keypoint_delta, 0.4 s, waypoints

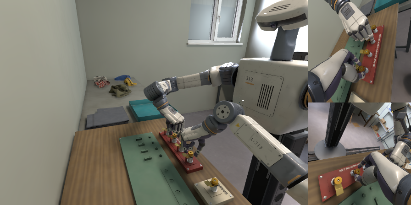R 98 393 642, 0 100 -1, 88 0 -48, 12, tips 15 27 124, 15 66 126, 7 42 70, -10 40 65, -21 39 58. L 145 393 510, -1 100 0, 88 1 -48, 12, tips 15 -28 124, 15 -66 126, 7 -43 72, -9 -40 64, -22 -39 58. Base. Camera 457, 0 35 94, 100 0 0

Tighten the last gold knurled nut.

R500501499502499499496499506t500500500i499499500m500501504r500500501l500500501 L498500501507500499497500499t500500500i501501500m499500501r500500501l500500500 B500500500
